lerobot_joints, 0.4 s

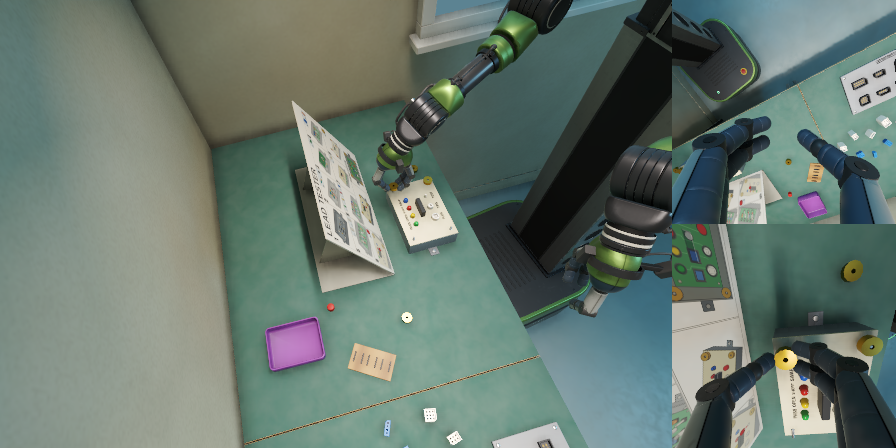R joints -15 -1 77 -21 -40 -146, 496 -135 78, 1 2 -100, -99 13 0, 17, tips 0 -18 145, 12 17 147, -12 17 147. L joints 12 -17 124 -24 -75 -143, 389 330 268, 0 0 -100, 65 76 0, 29, tips 0 23 145, 12 -22 147, -12 -23 147. Torso joints 833. Base. Camera 810 422 926, -13 -51 -85, -92 38 -9
{"right_j1.pos": -14.8, "right_j2.pos": -0.9, "right_j3.pos": 77.2, "right_j4.pos": -20.9, "right_j5.pos": -39.8, "right_j6.pos": -145.6, "right_grip.pos": 14, "right_thumb_x.pos": 0.0, "right_thumb_y.pos": -17.7, "right_thumb_z.pos": 145.4, "right_index_x.pos": 11.5, "right_index_y.pos": 16.7, "right_index_z.pos": 146.8, "right_middle_x.pos": -11.5, "right_middle_y.pos": 16.5, "right_middle_z.pos": 146.7, "left_j1.pos": 11.7, "left_j2.pos": -16.8, "left_j3.pos": 124.3, "left_j4.pos": -24.1, "left_j5.pos": -74.9, "left_j6.pos": -142.9, "left_grip.pos": 23, "left_thumb_x.pos": 0.0, "left_thumb_y.pos": 23.3, "left_thumb_z.pos": 145.3, "left_index_x.pos": 11.5, "left_index_y.pos": -22.3, "left_index_z.pos": 147.0, "left_middle_x.pos": -11.5, "left_middle_y.pos": -22.5, "left_middle_z.pos": 146.8, "t1.pos": 832.8, "forward.pos": 0.0, "left.pos": 0.0, "turn_left.pos": 0.0}

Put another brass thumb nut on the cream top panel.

{"right_j1.pos": -14.7, "right_j2.pos": -0.5, "right_j3.pos": 75.6, "right_j4.pos": -21.4, "right_j5.pos": -38.6, "right_j6.pos": -145.0, "right_grip.pos": 2, "right_thumb_x.pos": 0.0, "right_thumb_y.pos": -13.1, "right_thumb_z.pos": 144.0, "right_index_x.pos": 11.5, "right_index_y.pos": 13.4, "right_index_z.pos": 145.5, "right_middle_x.pos": -11.5, "right_middle_y.pos": 13.4, "right_middle_z.pos": 145.5, "left_j1.pos": 11.7, "left_j2.pos": -16.8, "left_j3.pos": 124.3, "left_j4.pos": -24.1, "left_j5.pos": -74.9, "left_j6.pos": -142.9, "left_grip.pos": 23, "left_thumb_x.pos": 0.0, "left_thumb_y.pos": 23.4, "left_thumb_z.pos": 145.3, "left_index_x.pos": 11.5, "left_index_y.pos": -22.4, "left_index_z.pos": 146.9, "left_middle_x.pos": -11.5, "left_middle_y.pos": -22.2, "left_middle_z.pos": 146.7, "t1.pos": 832.8, "forward.pos": 0.0, "left.pos": 0.0, "turn_left.pos": 0.0}
